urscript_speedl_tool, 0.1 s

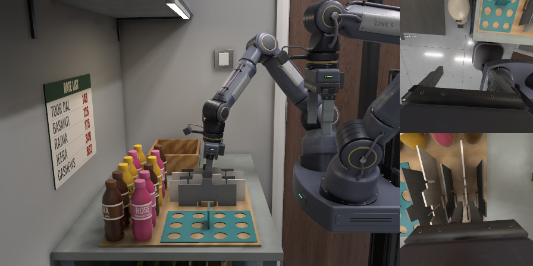R 19 436 1245, -14 99 0, 3 0 100, 15. L 258 174 825, 0 100 0, 5 0 100, 110. Base. Camera 510, 0 23 97, 100 2 0

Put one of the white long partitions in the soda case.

speedl(in_tool([0.000, 0.000, 0.000, 0.00, 0.00, 0.00]), a=5) # right
rq_move(251) # right
speedl(in_tool([0.000, 0.000, 0.000, 0.00, 0.00, 0.00]), a=5) # left
rq_move(0) # left
set_base([0.000, 0.000, 0.00])
